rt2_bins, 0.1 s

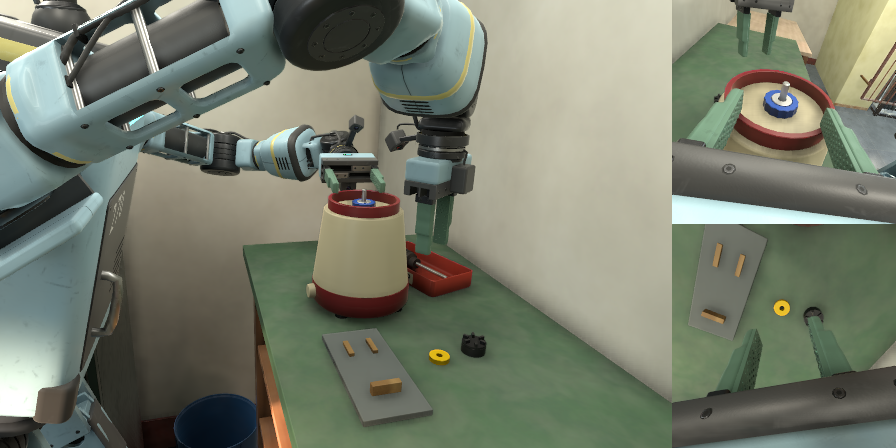R 525 -141 176, 0 0 -100, 78 62 0, 46. L 483 85 205, -8 -99 -15, -100 8 0, 75. Base. Camera 221 -727 399, 25 92 -30, 97 -25 3

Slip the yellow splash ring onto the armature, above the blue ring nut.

0 130 121 115 129 129 139 149 128 128 128 128 128 128 80 128 128 128
